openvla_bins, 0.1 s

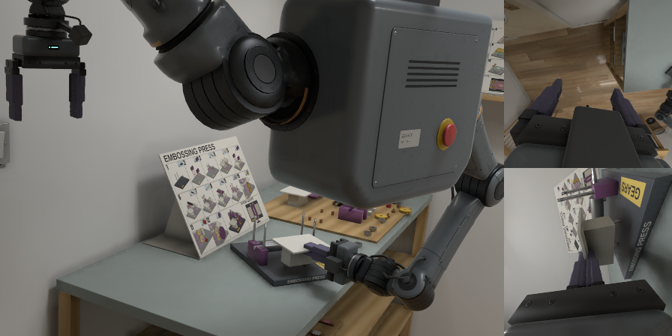R 145 202 1458, -72 -22 66, -8 97 23, 5. L -344 -95 983, -8 97 23, 73 -10 67, 94. Base. Camera 1459, 8 -97 -23

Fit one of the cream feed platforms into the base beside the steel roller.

127 128 129 127 129 128 1 128 128 128 128 128 128 255 128 128 128
